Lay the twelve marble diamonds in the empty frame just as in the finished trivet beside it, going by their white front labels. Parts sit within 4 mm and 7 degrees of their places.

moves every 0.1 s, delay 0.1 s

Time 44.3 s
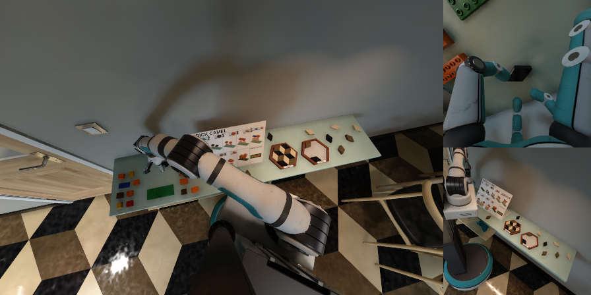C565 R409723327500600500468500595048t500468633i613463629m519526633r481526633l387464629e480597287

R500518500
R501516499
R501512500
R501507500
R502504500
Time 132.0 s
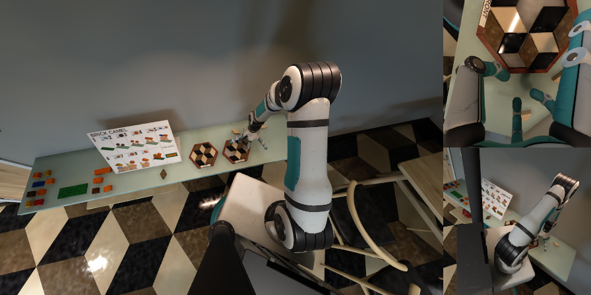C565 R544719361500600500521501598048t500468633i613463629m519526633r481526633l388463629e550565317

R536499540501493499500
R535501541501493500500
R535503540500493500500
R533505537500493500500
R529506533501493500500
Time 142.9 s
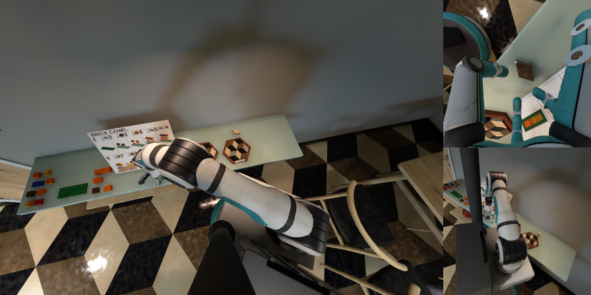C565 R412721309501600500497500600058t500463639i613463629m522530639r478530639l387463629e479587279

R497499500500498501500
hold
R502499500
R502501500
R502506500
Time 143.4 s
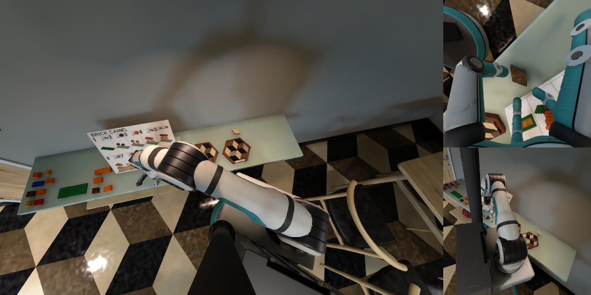C565 R408722308500600500491500600058t500463639i613463629m522530639r478530639l387463629e478589278

R502512501
R501517501
R501519501500500500500
R501517500
R501513500
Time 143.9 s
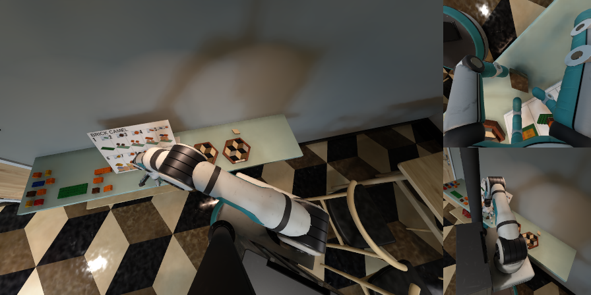C565 R408729309500600500491500600058t500463639i613463629m522530639r478530639l387463629e476595279

R501508499
R502505499t500502498m499498498r501499498
Rt500505493m497496494r503496494
Rt500505494m497496494
Rm497496496r503496496
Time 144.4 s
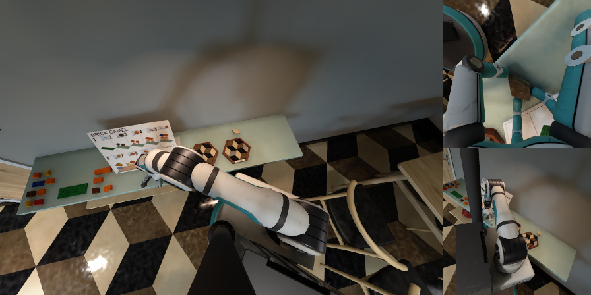C565 R409734308500600500491500600054t500465637i613463629m521528637r479529637l387463629e476599279

Rm497496499r503496499
R501499500
Rt500501501m499499499r500499499
Rt500500502i499500501m498499498r501499498l501500501
Rt500503501i495502505m497497497r503497497l504501504
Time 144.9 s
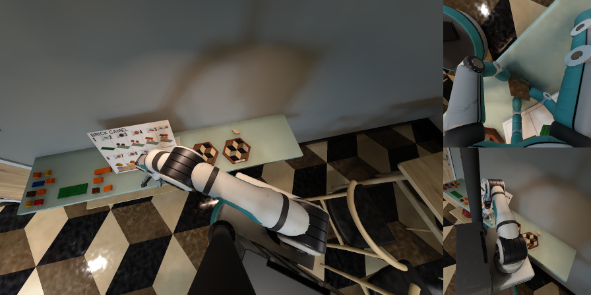C565 R408733309500600500491500600046t500467633i613463629m518524633r482524633l387463629e476599279

Rt500504499i494502505m497496497r504496497l508502507
R501499500500501500500i494502505l507503506
R502499500500507500500t500505497i494502505m496495498r504495498l507502506
R503499499500513500500i494502505l506502505
R504499499500519500500t500505497i494502505l506502505
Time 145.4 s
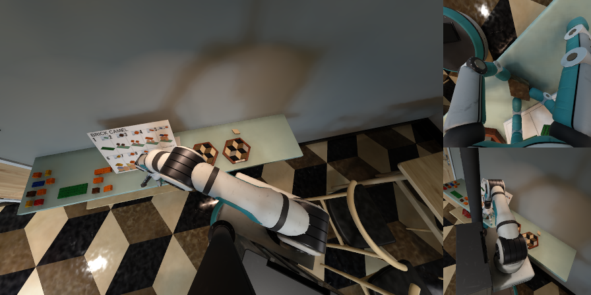C565 R409733309500600500495500600045t500468634i606466635m518524633r482524632l394466636e476599279

R505499498500523500500i494502504
R506500498500525500500
R505500498500526500500
R505499499500525500500i495501503m495496497
R505499499500524500500
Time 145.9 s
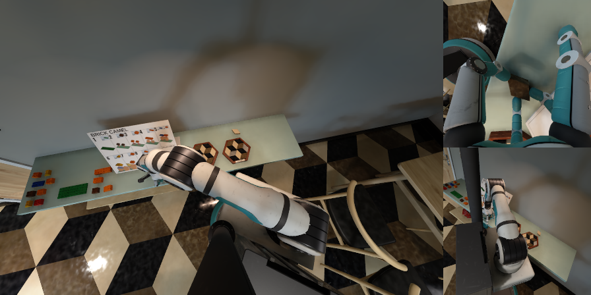C565 R410733308500600500536500593045t500468634i598468640m519524633r482524633l400468640e476597279

R505500499500521500500i495502503r504496498
R504500499500516500500t500504498i498501501m497497498r503497498
R503499499500509500500t500501499i501500499m499499499r501499499
Rt500500501i503499498m500501500r499500500
Rr499501500
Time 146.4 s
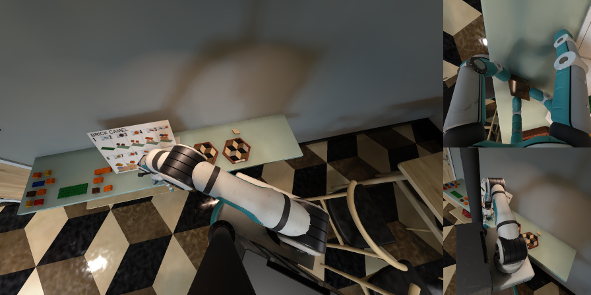C565 R412733308500600500565500576045t500468634i594470643m519524633r482524633l400468640e476596279

Rt500499501m501501500
Rt500499501m501501500r499502500
R501500500t500496504m502503502r498503502
Rt500494506i506498496m503505506r496505506l496499497
Ri511496493r497505506l493498495
Rt500499500i512496491l490497492
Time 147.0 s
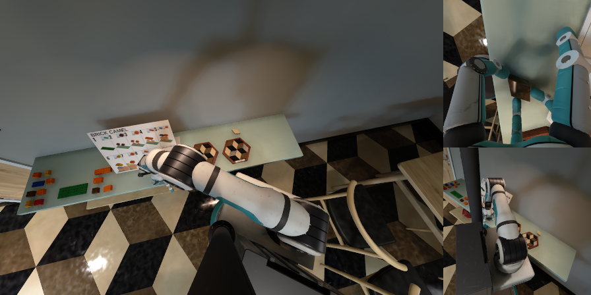C565 R412734307500600500565500576051t500465637i596469642m520526634r480526634l400468640e476596279

Rt500501499i510497492m500501501r500501501l491497492
Ri507498494
R501497500l496499496
R501490500l497499497
R501483500500498500500t500502497i502499498m499499498r501498498
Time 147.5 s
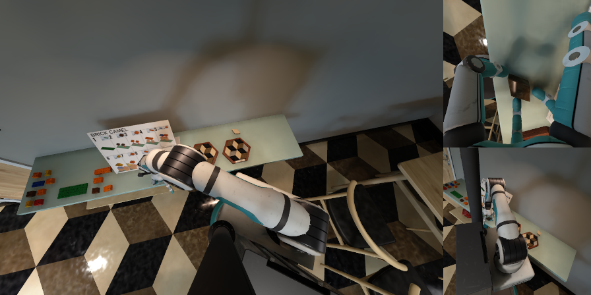C565 R412733307500600500565500576059t500463639i611464631m522530639r478530639l389464631e476596279

R502483500500488500500t500505493m497496494r503496494
R502487500500477500500i501500499m497496494r503496494
R502493501500471500500t500502500i499500501m499499500r501499500l501500501
R502497501500470500500t500497503i500501500m499499499r501500499l499500500
R502499501500470500500t500500499i501500500r501499499
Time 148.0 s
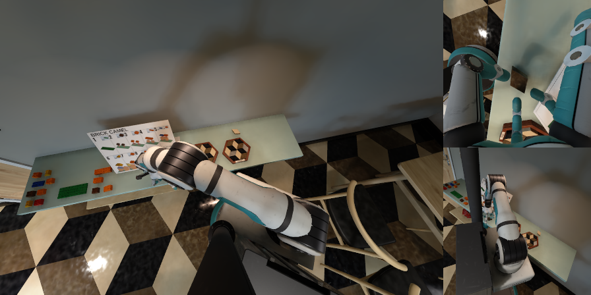C565 R412727308500600500541500591049t500468633i613463629m519527634r480526634l388464629e478590279

R502499501500470500500t500501500i499500500m499498498l501500501
R502499501500470500500t500499500i500499500m500500499l501500500
R502499501500470500500t500501500
R502499501500470500500t500503498i501500499m499498499r501498499l499500499
R502499501499470500500t500501499i502500498m500500499r500500499l496499496
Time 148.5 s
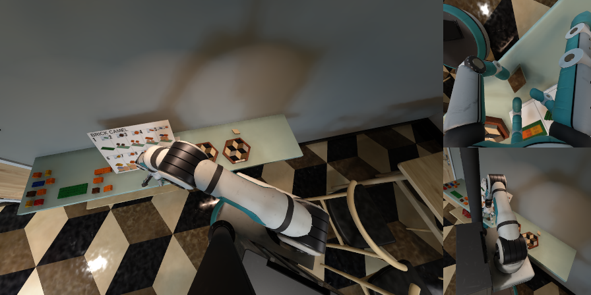C565 R413727308500600500491500600049t500466635i611464631m519526633r481526633l389464631e478590279

R501499501499470500500t500500499i501500499l496499496
R502499501500470500500m500501500r499501500
R502499501500470501500t500500499
R502499501500472501500
R502499501500483500500
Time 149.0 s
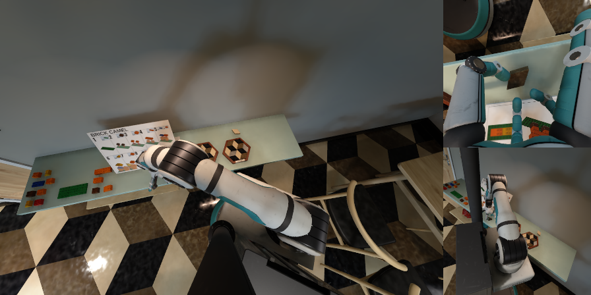C565 R413727309500600500435500576048t500468633i613463629m519526632r481526632l390465632e478590280

hold
R501499500500499500500
hold
hold
hold
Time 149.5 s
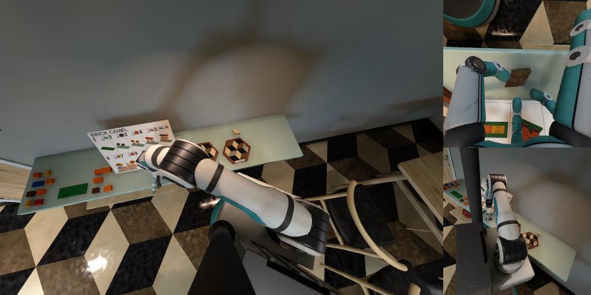C565 R413727309500600500424500565048t500468633i613463629m519526633r481526632l390465632e478590280

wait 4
R501504501
R501510501
R502513500
R502512500
R501508500
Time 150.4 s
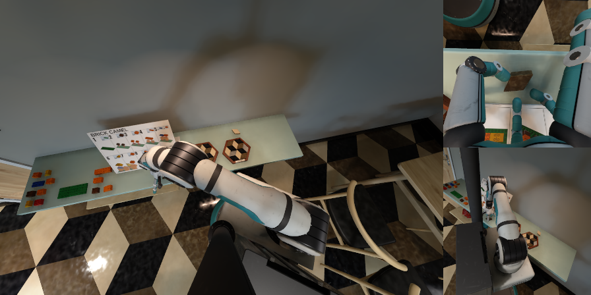C565 R414731309500600500424500565048t500468633i613463629m519526633r481526632l390465632e477593280

R501504500
R501501499
hold
Rt500501500m499498500r501499500l497499497
R501499500t500504500m497496500r503496500
hold
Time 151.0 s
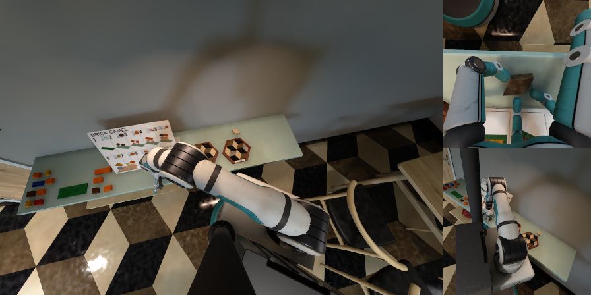C565 R413733309500600500424500565048t500468633i613463629m518526633r481526632l390465632e477595280

Rm497496500r503496500
Rm497496500r503496500
Rt500503500m497496500r503496500
Rt500506500m497496500r503496500
Rm497496500r503496500
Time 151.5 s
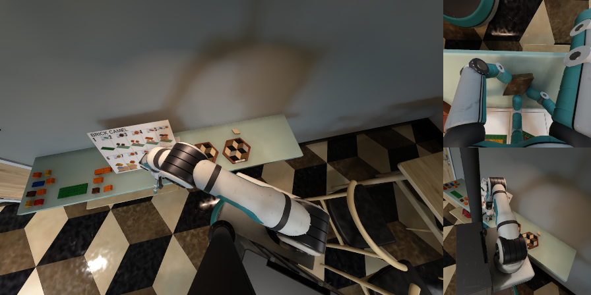C565 R413733309500600500424500565035t500472633i613463629m514520633r485520632l390465632e477595280

Rt500500499m500499499r503496500
Rt500504497i498501502m498496497r502497498l498499498
Ri496501504l499499499
Rt500506497i495502504m497496498r502497497l500499500
Rr503497497l501500500
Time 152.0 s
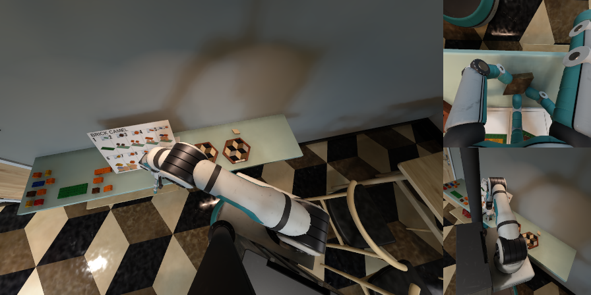C565 R413733309500600500424500565032t500474633i612464630m514519633r487518633l391465632e477595280

Rt500506497i497501502m497495497r503496497l502501501
Rt500507497i495501504m496494497l502501502
R501499500t500507496r504495496l506502505
R501493500t500508496i495502504m496494496r504494496
R503486500501500500500t500508495i495502503m495493495r504494495l503501503
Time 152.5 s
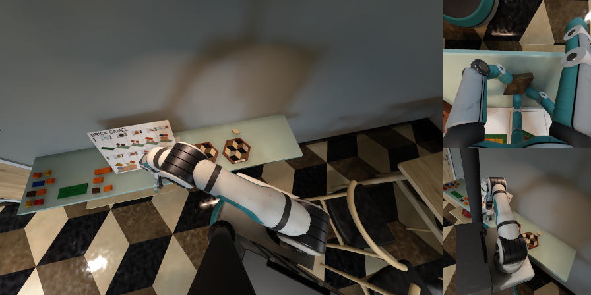C565 R413733309500600500424500565032t500474633i605466636m513519633r487518633l393465634e477595281

R509478502t500509495r505493495l502501501
R517474505i496501502m495492494
R531476510500501500500t500510494i497501502r505493494l500500499
R543481514
R550486517500502500500t500511493i497501502m494491494r506492494l496499497
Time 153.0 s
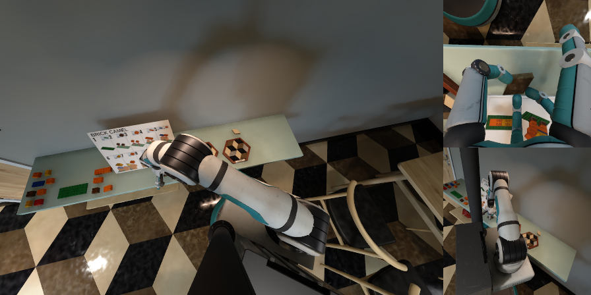C565 R421723312500600501424499565031t500474633i599468640m513519633r487518633l401468641e482583281

R551490518i496501502m494490493r506491493
R552494517500501499500
R553496517500501499500t500512492i496501502r507491493l497499498
R553497517500502500500t500513491i497501502m493489492r507490492l498499499
R553497517
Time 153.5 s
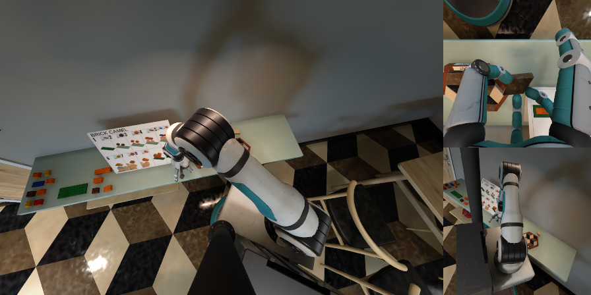C565 R447718321500600501426499567031t500474634i594469642m513519633r487518633l401468641e493570288

R553498517500501499500i497501502
R552499518500502499500
R552499517i497501501l501500501
R552499517
R552500517500501500500
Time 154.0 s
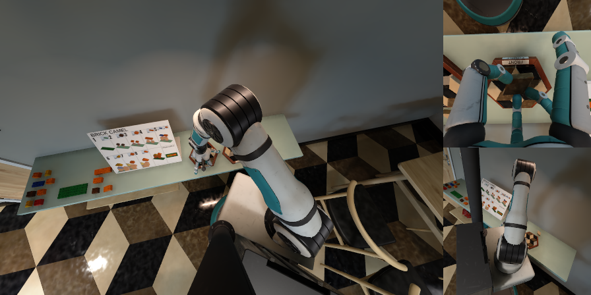C565 R475718330500600500428500569031t500474633i590471645m513519633r487518633l399467639e507563297

R552500517500502500500
R553501517501502499500
R552502516501502499500
R548502515
R543501514500501500500
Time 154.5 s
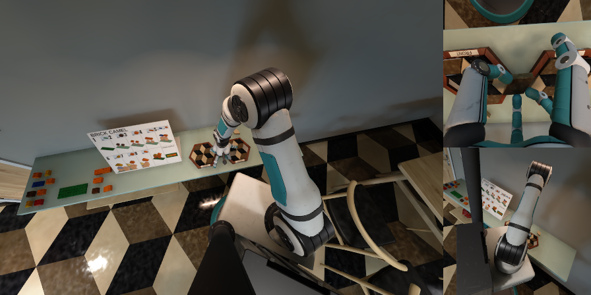C565 R503719340500600501430499571031t500474633i589471645m513519633r487518633l402468641e522561306

R534501511500501499500
R525501507500501499500
R513500502
R504499500
R500499499
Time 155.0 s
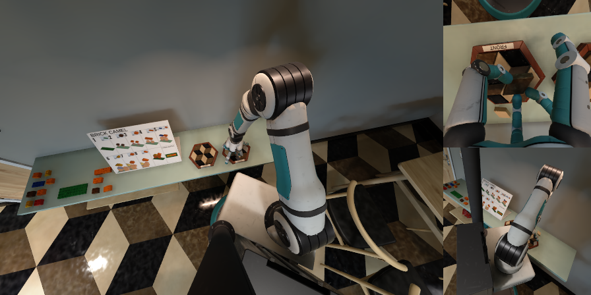C565 R519720345500600500431500572031t500474633i589471645m513519633r487518633l402468641e531562310

hold
hold
hold
R500499498
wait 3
R500503498
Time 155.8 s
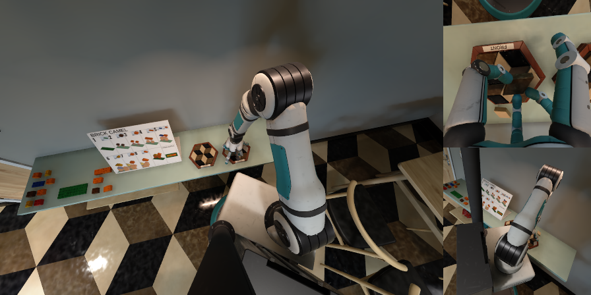C565 R519720345500600500431500572031t500474633i589471645m513519633r487518633l402468641e531562310

R500508498500501500500
R500511499
R500512499
R501512498
R501510499
